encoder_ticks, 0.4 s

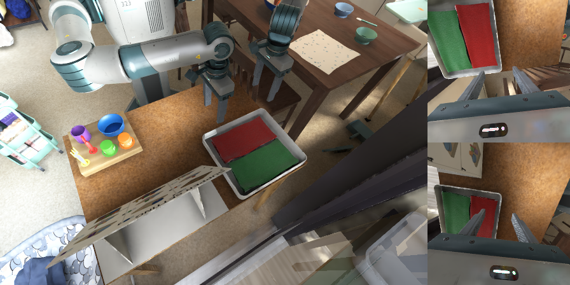R joints 99 9 -85 82 97 -97 164, 625 40 172, 1 0 -100, -100 1 -1, 77. L joints 107 43 -97 97 102 -92 -36, 626 254 173, 1 0 -100, -100 0 -1, 81. Torso joints 562. Base. Camera 1026 -227 750, -43 30 -85, 51 86 5
3170,2148,1084,2979,3149,941,3916,77,3262,2532,945,3151,3207,997,1638,81,562,0,0,2048

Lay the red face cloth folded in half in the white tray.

3235,2165,1075,3062,3231,944,3990,80,3308,2566,970,3232,3260,953,1694,80,560,0,0,2048
